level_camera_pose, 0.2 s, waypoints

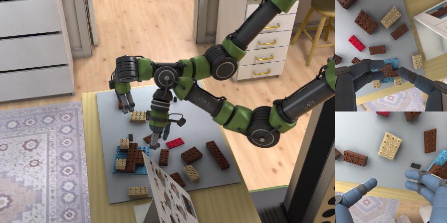R -168 1099 1205, 0 100 -1, 45 0 -89, 51, tips 0 -35 132, 12 34 133, -12 33 133. L -26 1049 965, 1 100 0, -30 0 -95, 23, tips 0 21 129, 12 -20 130, -12 -19 130. Base. Camera 1200, 0 68 73, 100 0 0
R458775551500600499545500411051t500500500i500500500m500500500 L494762491501600500470500405023t500500500i500500500m500500500 B500500500

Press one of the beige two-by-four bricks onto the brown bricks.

R456779568500600500522500402051m500500501 L482770483500600500490500401023m500501500
